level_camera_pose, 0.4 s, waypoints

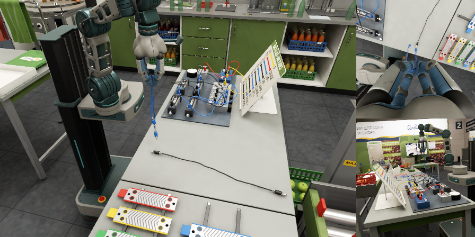R -93 394 775, 0 100 0, -66 0 -75, 0, tips 0 -9 160, 10 0 160, 0 10 161, -10 0 160. Base. Camera 1584, 0 59 81, 100 1 0
R477598444500600500434500425000t500500500i500500500m500500500r500500500 B500500500

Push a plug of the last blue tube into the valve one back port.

Rt500518489i476500485m500473483r527500484 B501500500
